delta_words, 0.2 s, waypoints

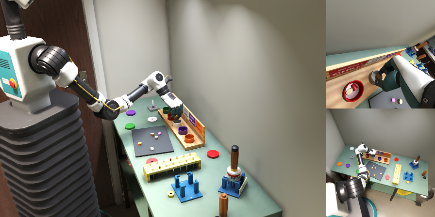R 21 805 1467, 0 100 0, 82 0 -57, 4, tips 15 32 124, 16 57 125, 6 46 63, -10 42 56, -22 42 51. Base. Camera 873, -3 46 89, 100 6 0

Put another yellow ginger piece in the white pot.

R right 2 down 10 away 2 tipaway 0 close 4t502512497i502489496m500499501r500500500l500500500 B500500500
